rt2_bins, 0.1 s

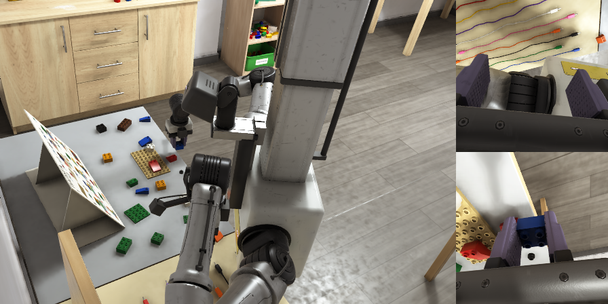R 278 -534 54, 0 0 -100, -93 -36 0, 30. L 200 223 427, 1 1 -100, 1 -100 -1, 94. Base. Camera 250 840 1182, -10 -76 -64, -99 3 11

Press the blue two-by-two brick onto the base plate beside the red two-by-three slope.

0 128 128 128 128 128 128 255 128 128 128 128 128 128 0 132 130 136
